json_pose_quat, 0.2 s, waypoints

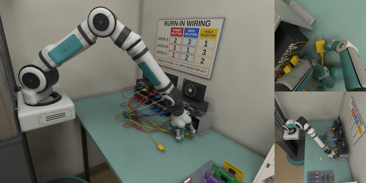R 646 -359 825, 50 -11 -86, -82 26 -50, 39, tips 0 28 100, 23 -8 147, 16 22 108, -16 22 108, -23 -8 146. Base. Camera 16 -758 1305, 56 75 -36, 81 -58 6
{"arm": {"position": [0.646, -0.359, 0.825], "rotation": [0.173, -0.575, 0.775, -0.197], "gripper": 0.039, "thumb": [0.000, 0.028, 0.100], "index": [0.023, -0.008, 0.147], "middle": [0.016, 0.022, 0.108], "ring": [-0.016, 0.022, 0.108], "little": [-0.023, -0.008, 0.146]}, "base": [0.000, 0.000, 0.000]}

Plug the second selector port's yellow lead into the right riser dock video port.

{"arm": {"position": [0.648, -0.359, 0.825], "rotation": [0.165, -0.529, 0.807, -0.205], "gripper": 0.038, "index": [0.024, -0.007, 0.147], "little": [-0.023, -0.007, 0.146]}}
